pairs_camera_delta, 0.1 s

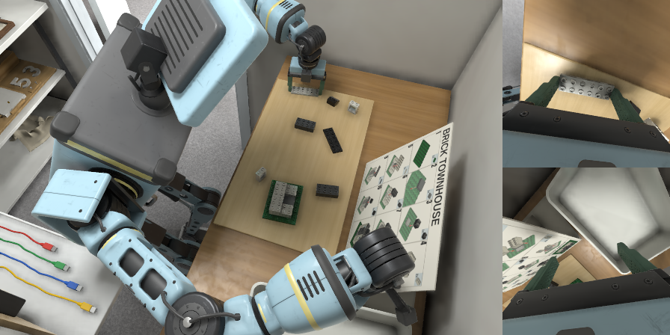R 209 249 745, 3 54 84, -71 61 -36, 110. L 189 -274 1296, 5 53 85, 98 15 -15, 95. Base. Camera 986, -4 -53 -85

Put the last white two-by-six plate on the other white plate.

L: position x=+0 y=-1 z=-2 grip=-10 | base forward=+0 left=+0 turn_left=+0.0
